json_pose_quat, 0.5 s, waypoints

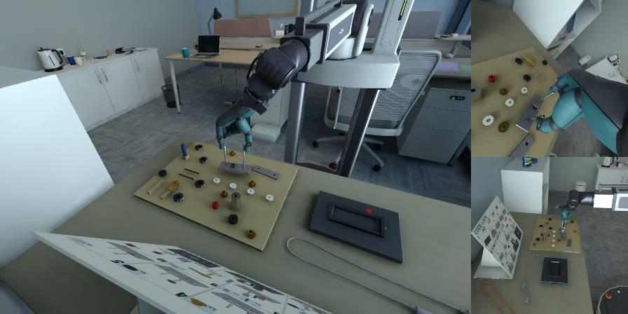R 634 -169 115, -1 2 -100, 23 -97 -2, 32, tips 15 9 123, 15 80 123, 7 32 72, -8 28 66, -17 31 57. Base. Camera 1068 87 443, -70 -40 -59, -46 89 -6
{"arm": {"position": [0.634, -0.169, 0.115], "rotation": [0.011, -0.993, -0.115, 0.003], "gripper": 0.032, "thumb": [0.015, 0.009, 0.123], "index": [0.015, 0.080, 0.123], "middle": [0.007, 0.032, 0.072], "ring": [-0.008, 0.028, 0.066], "little": [-0.017, 0.031, 0.057]}, "base": [0.000, 0.000, 0.000]}

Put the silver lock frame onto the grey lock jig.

{"arm": {"position": [0.644, -0.073, 0.117], "rotation": [0.007, -0.859, -0.512, 0.004], "gripper": 0.018, "thumb": [0.016, 0.025, 0.120], "index": [0.016, 0.064, 0.122], "middle": [0.007, 0.032, 0.070], "ring": [-0.008, 0.029, 0.064], "little": [-0.017, 0.031, 0.058]}}
